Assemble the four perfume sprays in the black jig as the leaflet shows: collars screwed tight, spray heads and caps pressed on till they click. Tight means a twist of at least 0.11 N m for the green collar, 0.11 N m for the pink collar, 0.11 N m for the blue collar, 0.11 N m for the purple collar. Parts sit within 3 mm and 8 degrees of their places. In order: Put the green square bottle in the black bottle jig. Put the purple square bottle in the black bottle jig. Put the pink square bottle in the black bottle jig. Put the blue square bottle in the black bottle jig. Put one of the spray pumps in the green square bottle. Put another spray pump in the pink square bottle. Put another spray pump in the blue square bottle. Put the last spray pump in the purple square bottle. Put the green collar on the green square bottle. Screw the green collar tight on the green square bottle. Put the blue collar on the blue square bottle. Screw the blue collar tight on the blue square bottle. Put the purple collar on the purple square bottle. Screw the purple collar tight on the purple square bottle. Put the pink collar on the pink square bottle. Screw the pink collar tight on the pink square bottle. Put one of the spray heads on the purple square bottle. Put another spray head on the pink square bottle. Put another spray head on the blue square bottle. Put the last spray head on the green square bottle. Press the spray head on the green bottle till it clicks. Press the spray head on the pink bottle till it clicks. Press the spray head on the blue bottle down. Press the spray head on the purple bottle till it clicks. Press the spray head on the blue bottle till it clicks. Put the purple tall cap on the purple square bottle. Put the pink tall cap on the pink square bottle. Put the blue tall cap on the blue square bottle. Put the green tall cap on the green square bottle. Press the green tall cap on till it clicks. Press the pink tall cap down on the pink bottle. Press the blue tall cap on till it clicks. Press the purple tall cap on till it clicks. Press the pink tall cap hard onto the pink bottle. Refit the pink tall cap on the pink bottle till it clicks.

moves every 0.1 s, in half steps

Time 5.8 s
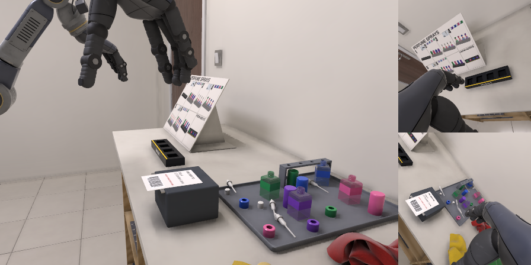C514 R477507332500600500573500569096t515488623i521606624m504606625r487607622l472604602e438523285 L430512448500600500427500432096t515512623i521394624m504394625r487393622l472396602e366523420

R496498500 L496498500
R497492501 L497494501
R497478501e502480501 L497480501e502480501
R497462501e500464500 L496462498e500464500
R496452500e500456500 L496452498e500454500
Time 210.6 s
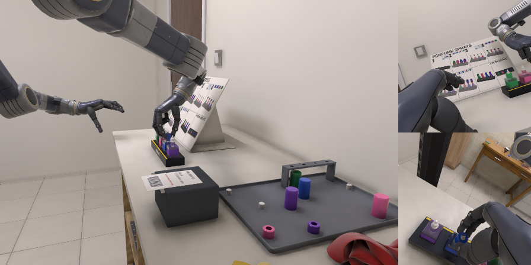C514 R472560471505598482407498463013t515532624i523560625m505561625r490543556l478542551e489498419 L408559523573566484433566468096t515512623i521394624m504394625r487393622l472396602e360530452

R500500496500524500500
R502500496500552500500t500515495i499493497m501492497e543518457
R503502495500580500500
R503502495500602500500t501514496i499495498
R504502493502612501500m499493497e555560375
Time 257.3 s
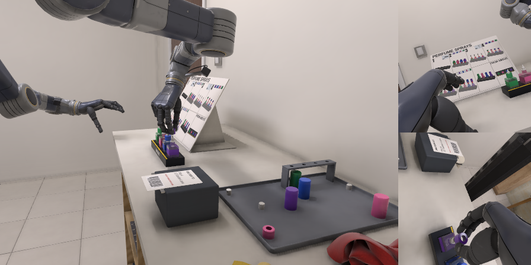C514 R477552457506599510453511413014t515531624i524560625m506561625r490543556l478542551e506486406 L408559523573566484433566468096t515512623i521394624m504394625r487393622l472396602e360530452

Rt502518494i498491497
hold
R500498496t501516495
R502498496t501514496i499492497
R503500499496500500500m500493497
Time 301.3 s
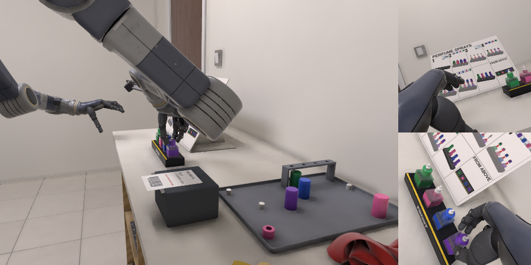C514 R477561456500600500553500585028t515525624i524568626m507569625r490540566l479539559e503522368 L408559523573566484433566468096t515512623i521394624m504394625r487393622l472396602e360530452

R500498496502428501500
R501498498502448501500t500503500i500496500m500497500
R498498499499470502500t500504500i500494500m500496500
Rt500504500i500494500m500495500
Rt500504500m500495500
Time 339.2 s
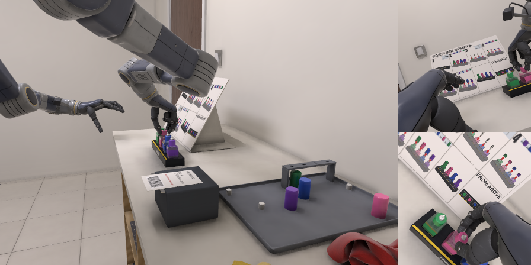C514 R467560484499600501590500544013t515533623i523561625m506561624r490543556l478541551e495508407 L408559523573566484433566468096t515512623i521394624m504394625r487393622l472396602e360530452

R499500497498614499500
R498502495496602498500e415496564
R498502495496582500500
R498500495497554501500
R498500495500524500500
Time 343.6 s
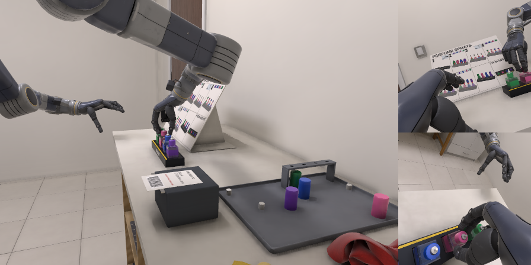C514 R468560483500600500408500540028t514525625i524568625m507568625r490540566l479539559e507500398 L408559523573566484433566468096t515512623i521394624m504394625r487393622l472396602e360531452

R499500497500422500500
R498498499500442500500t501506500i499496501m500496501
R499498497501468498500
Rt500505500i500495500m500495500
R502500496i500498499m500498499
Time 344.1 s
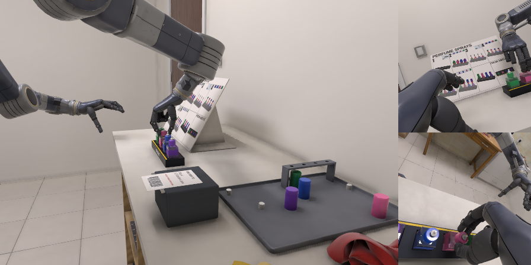C514 R468560483500600500400500505018t515530625i524563626m507564626r490540566l479539559e499498410 L408559523573566484433566468096t515512623i521394624m504394625r487393622l472396602e360531452

R501498498500500500500t501511497i499493498m500494498r500500499l500500499
Rt502522492i498489497m499490496r500500497l500500498
Rt503527488i498486495m499487494l501500497
Rt503524490m499488495r500500497
R499498497500506500500t503522492r500500497l501501497
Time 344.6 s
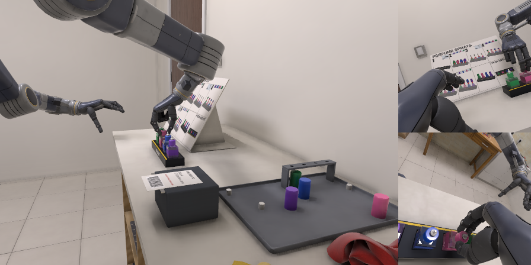C514 R468560483500600500400500505013t515534623i524561625m506562625r491540562l479539556e499498410 L408559523573566484433566467096t515512623i521394624m504394625r487393622l472396602e360531452

R500498496500526500500t502521492i498488496
R500500496500550500500t502520492m500489495r499500497l500500498e531510453
R500500496501576498500t502519493i498490497m500491496r499500497l500500498
R499498497501592498500t502516495i498491497m500492497l500500498
R497498496502590501500t502515495i498492497m500493497r500501498l500501498e535502437
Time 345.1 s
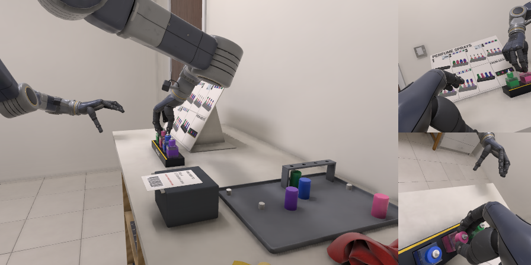C514 R468561483501600500421501562013t515533624i524561625m506562625r490540558l479540553e507501396 L408559523573566484433566468096t515512623i521394624m504394625r487393622l472396602e360530452

R496498498501580503500t501514495
R496500498501574503500t501514496i499493498m500494498l500501499e517492473
R496500498500572500500t502515495i499492497m500493497r500501499l500501499e507498486
R496498498500570500500t502518494i499491497m500492497
R496498498500568500500t502517494r500501499
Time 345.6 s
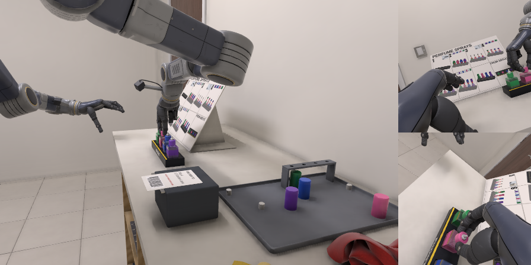C514 R468561483500600500477500597014t514533624i524561625m507562625r490541556l478541551e512500389 L408559523573566484433566468096t515512623i521394624m504394625r487393622l472396602e360530452

R498500499500574500500r500502499l500501500
R498500499500586500500
R498498499500594500500e455542542
R497500501498604499500
R499500502498612499500e431524579
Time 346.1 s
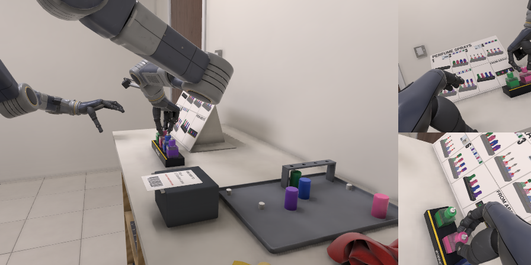C514 R467561483499600500559500581013t514533624i524561625m507562625r490543556l478542551e502510396 L408559523573566484433566468096t515512623i521394624m504394625r487393622l472396602e360530452

R500500500498614499500
R501500498499614497500e418506583
R499502497498614499500
R499500497498608499500
R500500496496588500500t504517495m499492497
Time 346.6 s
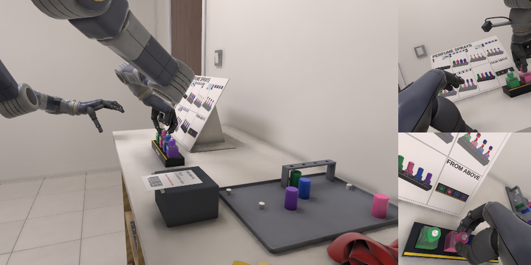C514 R467560484500600501600500493013t514533624i524561625m507562625r490543556l478542551e481512416 L408559523573566484433566468096t515512623i521394624m504394625r487393622l472396602e360530452

R498500495496562500500e452480540
R498500495498532499500
R500500496500510500500
hold
Rt502515495i498492498m500494498
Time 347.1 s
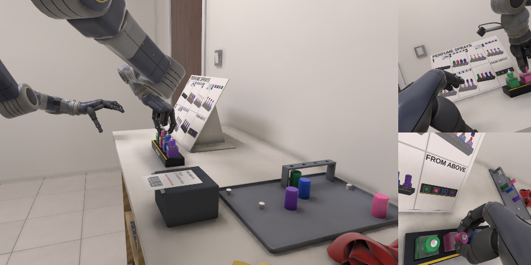C514 R467561483500600500596500472013t516533624i524561625m506562625r490543556l478542551e475510421 L408559523573566484433566468096t515512623i521394624m504394625r487393622l472396602e360530452

R501500498500500500500t502514495i498493498
Rt501510497i499495498m500496498
Rt500503499i500498499m500498499
Rt500499500i501500500m500501500
Rt500498500i500502500m500502500
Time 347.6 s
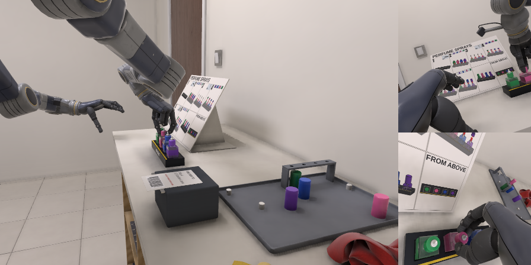C514 R467561484500600500596500472016t515531624i524562625m506563625r490543556l478542551e475510421 L408559523573566484433566467096t515512623i521394624m504394625r487393622l472396602e360530452

Rt500497500i500503500m500504500
Rt500495500i500505500m500505500
Rm500504500r500499502l500500503
Ri500503500r500498506l501498505
R500498496500494500500r500498504l501497506
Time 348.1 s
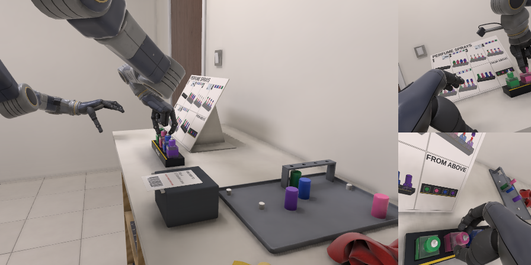C514 R467561484500600500596500472027t515526624i524568625m506568625r490541560l478541555e475510421 L408559523573566484433566468096t515512623i521394624m504394625r487393622l472396602e360530452

R500498496500474500500r500499506l500499503
R499498497500450500500r500499505l500500502
R502498496500420500500l500500502
R502498496502398501500l501499502e579508440
R500498496502390501500
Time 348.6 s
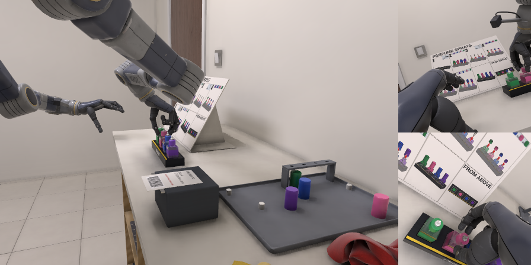C514 R467561483500600500592500539027t515526624i524568625m506568625r490540565l479539559e487513411 L408559523573566484433566467096t515512623i521394624m504394625r487393622l472396602e360531452

R500498496500388500500e580492425
R498498495500388500500r500500501l500500501
R500498496500390500500e569474425
R501498498501396503500
R501498498501404503500e547458457
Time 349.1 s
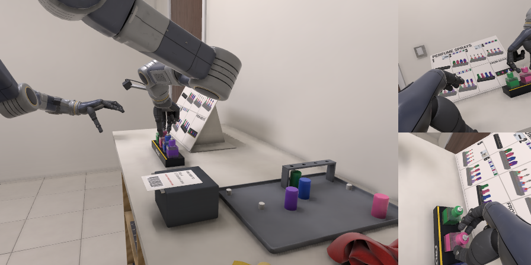C514 R467561483500600499516501599027t515526624i524568625m506568625r490540566l479539560e506508392 L408559523573566484433566468096t515512623i521394624m504394625r487393622l472396602e360530452

R501498498502414501500
R503496499502424501500
R504496500499430502500
R504496500499432502500e504474514
R503496504501432503500
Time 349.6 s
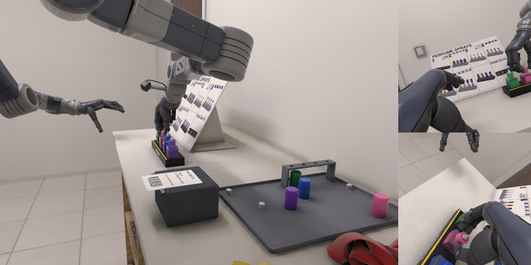C514 R468561482501600499448501586027t515526624i524568625m506568625r490540566l479539560e512498390 L408559523573566484433566468096t515512623i521394624m504394625r487393622l472396602e360530452

R502496501502432501500
R500500500502428501500
R500500500500416500500
R500500500500408500500e456490579
R500498500500418500500
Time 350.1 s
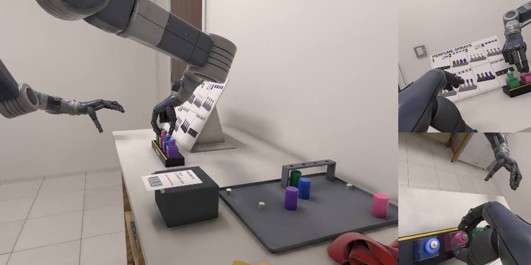C514 R468561483500600500404500528027t515526624i524568625m506568625r490540566l479539560e505500402 L408559523573566484433566467096t515512623i521394624m504394625r487393622l472396602e360530452

R500496500500436500500t500503500i500498500m500497500
R499496497500462500500t500505500i500496500m500496500
Rm500496500
Rt500504500i500496500m500496500
Rt500503500i500496500m500496500
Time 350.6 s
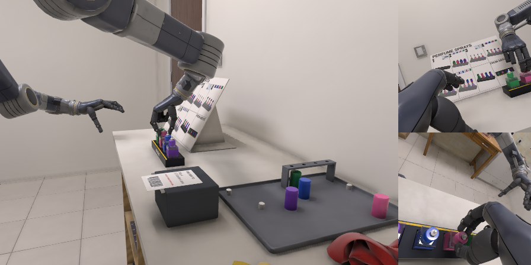C514 R468560483500600500400500505018t515531624i524563625m506563625r490540566l479539560e499498410 L408559523573566484433566468096t515512623i521394624m504394625r487393622l472396602e360531452

R499500497t501509497i499496499m500496498r500500499l500500499
Rt503525490i498489496m500490495r500500497l500500497
Rt504534484i497484494m499485493l501500497
Rt503530486m499486493r500500497
Rm500485493r500500497l501501498
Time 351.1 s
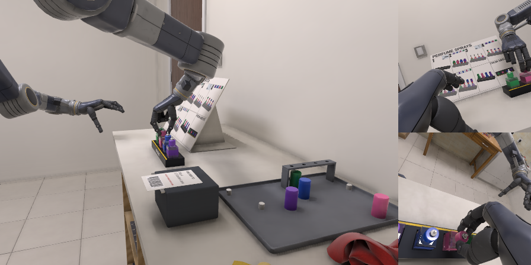C514 R468561483500600500400500505012t515535623i524562625m505562624r491540563l479539557e499498410 L408559523573566484433566468096t515512623i521394624m504394625r487393622l472396602e360531452

R501500498501502498500t503527488m500486494l500500498
R499500497501522498500t503525489i498485494r500500497l500500498
R500500496500546500500t503523491i498487495m500488495r500500497l500500498e531508458
R500500496502570501500t503521492i498488496m501489495l500501498
R499500497502586501500t503519493i498490497m500490496r499501497l500501498
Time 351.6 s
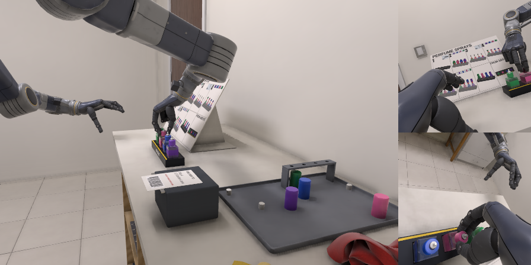C514 R468561483501600500410501543013t514534623i524561625m507562624r491540559l479540553e505499401 L408559523573566484433566468096t515512623i521394624m504394625r487393622l472396602e360530452

R497500496502588501500t503518493i498491497m499491496l500501498e537500438
R497500496500580500500t503517494i498492497
R496500498500572500500t503516495m500492497r500501499l500501499
R496500498499570502500t503518494i498491497m500491497l500501499e511492483
R496500498499568502500t504520493m500491496r500502499
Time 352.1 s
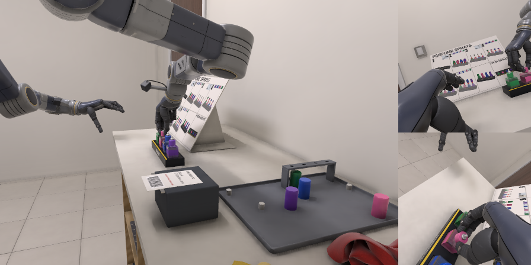C514 R468561483500600499460501592013t514533624i524561624m506561625r490542557l478542551e512497390 L408559523573566484433566467096t515512623i521394624m504394625r487393622l472396602e360530452

R496500498500568500500
R496500498500568500500
R496500500500578500500i498490497
R497500501500590500500t503521492
R497500501500600500500e451542551
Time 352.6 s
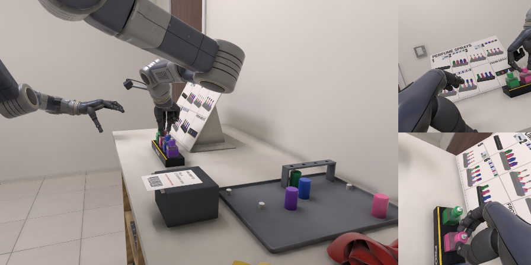C514 R467561483499600500532500595013t514533624i524561625m506562624r490543556l478542551e508504392 L408559523573566484433566468096t515512623i521394624m504394625r487393622l472396602e360530452

R500500500498608499500
R500502500498612499500e426524581
R500502500498614499500t504520493
R501502498496614498500e410510581
R499502497496614498500
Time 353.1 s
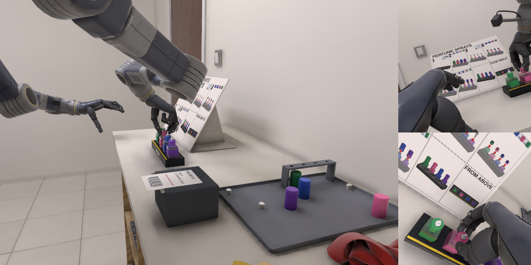C514 R467561484500600501598500521013t514533624i524561625m506562624r490543556l478542551e489510411 L408559523573566484433566468096t515512623i521394624m504394625r487393622l472396602e360530452

R499502497498600499500e419492564
R498502495497578501500
R499502493497548501500t504519493i498491497m500491497
R498502495497520501500
hold
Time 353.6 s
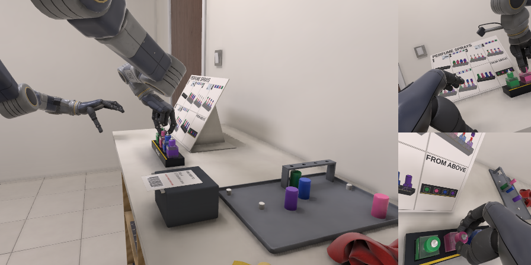C514 R467561484500600500596500472013t514533624i524562625m506562624r490543556l478542551e475509421 L408559523573566484433566468096t515512623i521394624m504394625r487393622l472396602e360530452

hold
Rt504518494m500492497
Rt502509498i499496499m500496499
R501500498t500499500i500501500m499500500
Rt500499500i500502500m500502500
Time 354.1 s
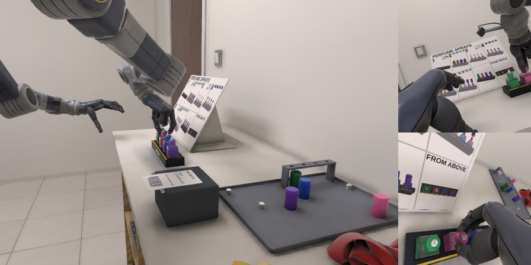C514 R467561484500600500596500472016t514531624i524563625m506562625r490543556l478542551e475509421 L408559523573566484433566467096t515512623i521394624m504394625r487393622l472396602e360530452

Rt500498500i500503500m500503500
Rt500497500i500504500m500504500
Rt500497500m500504500
hold
Rt501498500m500501500r500500501l500500501
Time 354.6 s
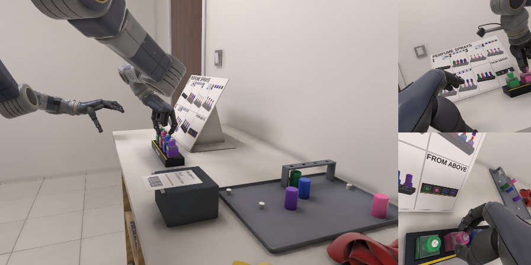C514 R467561484500600500596500472024t514528624i524567625m506568625r490543556l478542551e475509421 L408559523573566484433566468096t515512623i521394624m504394625r487393622l472396602e360531452

R500498496500486500500t501498500i500501500r500500503l500498504
R500498496500462500500t501498500r500499503l500499503
R500498496502434501500m500501500r500498506l501498505e552506466
R500498496502408501500r500499504l500500503
R500500496500392500500t500499500r500500504l500500503e582500435
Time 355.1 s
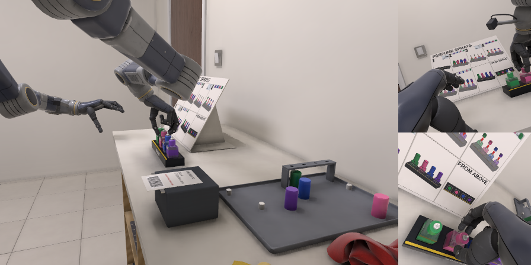C514 R467561483500600500596500528027t515526624i524568625m506568625r490541562l478540557e486510414 L408559523573566484433566467096t515512623i521394624m504394625r487393622l472396602e360530452

R500500496500388500500i500501500r500500502l500500502
R500498496500388500500r500500502e581484423
R500498496502388501500
R500496496502394501500r500499501l501500501e563468432
R502496496502402501500r500499501
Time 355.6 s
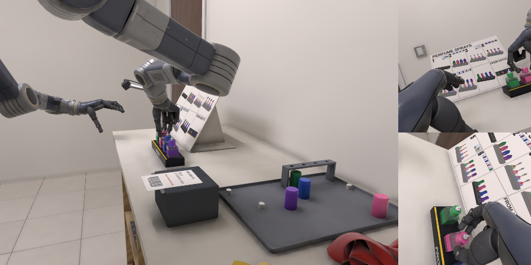C514 R467561482501600500525500597028t515525624i524569625m506568625r490541565l479540559e506506394 L408559523573566484433566468096t515512623i521394624m504394625r487393622l472396602e360530452

R503498499500410500500r500499501
R503498499499422502500l500499501
R502496501501432503500
R504496502501436503500
R504496502502436501500
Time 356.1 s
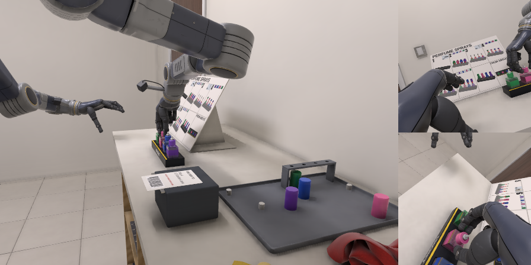C514 R467561482501600499463501593028t515525624i524569625m506568625r490540566l479539560e512497390 L408559523573566484433566468096t515512623i521394624m504394625r487393622l472396602e360530452

R502496501502434501500
R501498498502432501500
R500500500500428500500
R500500500500416500500e466502561
R500500500500410500500
